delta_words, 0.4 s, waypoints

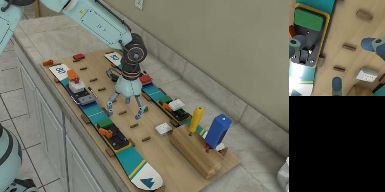R 18 643 723, -1 100 -1, 91 1 42, 91, tips 0 -58 147, 43 24 147, -45 26 147. Base. Camera 750, 8 62 78, 99 -13 0

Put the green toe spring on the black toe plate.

R right 34 down 3 away 50 tipaway 1 ccw 6 close 33t500513500i482490486m519489486 B500500500
